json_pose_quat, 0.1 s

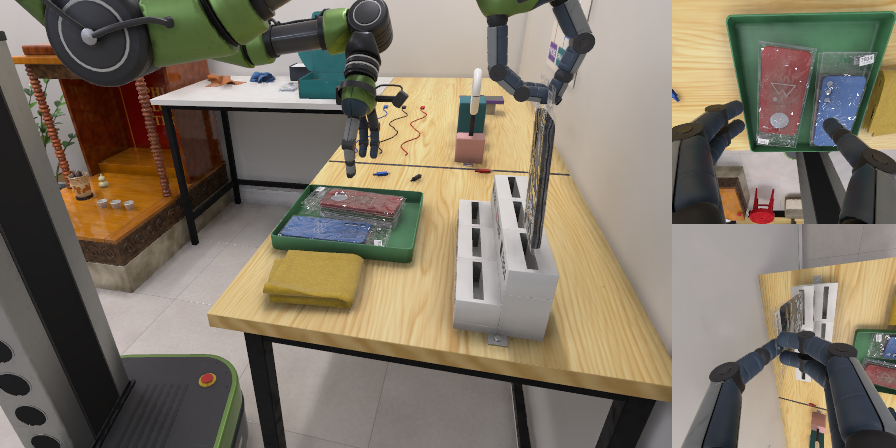R 775 -240 1100, 31 -7 -95, -92 22 -32, 0, tips 0 -9 145, 12 2 139, -12 2 139. L 584 59 923, 0 0 -100, -33 -94 0, 87, tips 0 53 145, 12 -52 147, -12 -52 147. Base. Camera 568 -723 1203, -4 88 -47, 100 2 -4
{"right": {"position": [0.775, -0.240, 1.100], "rotation": [0.101, -0.613, 0.773, -0.128], "gripper": 0.000, "thumb": [0.000, -0.009, 0.145], "index": [0.012, 0.002, 0.139], "middle": [-0.012, 0.002, 0.139]}, "left": {"position": [0.584, 0.059, 0.923], "rotation": [0.001, -0.986, 0.168, -0.001], "gripper": 0.087, "thumb": [0.000, 0.053, 0.145], "index": [0.012, -0.052, 0.147], "middle": [-0.012, -0.052, 0.147]}, "base": [0.000, 0.000, 0.000]}

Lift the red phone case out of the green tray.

{"right": {"position": [0.785, -0.241, 1.095], "rotation": [0.083, -0.612, 0.779, -0.109], "gripper": 0.001, "thumb": [0.000, 0.013, 0.133], "index": [0.012, -0.010, 0.132], "middle": [-0.012, -0.011, 0.132]}, "left": {"position": [0.585, 0.061, 0.888], "rotation": [0.001, -0.984, 0.175, -0.001], "gripper": 0.088}}
